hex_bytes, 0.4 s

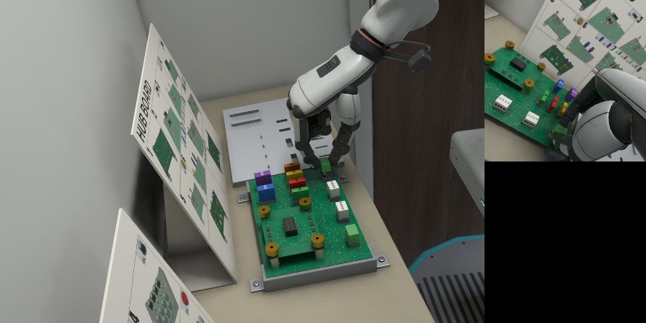R 63 502 699, -4 100 -1, -100 -5 -7, 1, tips 21 51 176, 23 83 178, 9 64 89, -15 61 79, -31 59 72. Camera 561, -10 57 82, 99 17 0

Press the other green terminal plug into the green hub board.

7F7801827800800800FFF800800800800800800800800800800800800800800800
